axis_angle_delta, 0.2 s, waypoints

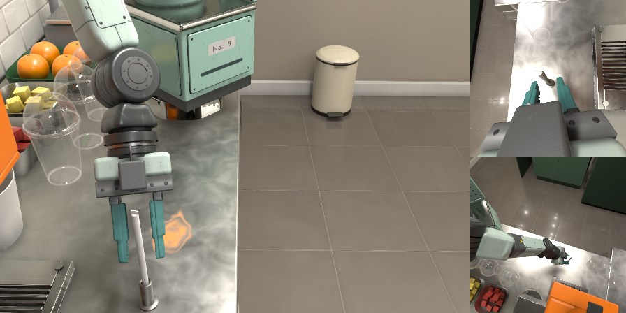R 408 418 86, 33 49 -80, 83 -56 0, 35. Camera 636 826 534, -58 -60 -56, -72 70 0

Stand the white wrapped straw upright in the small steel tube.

position: 0.0 0.0 0.0
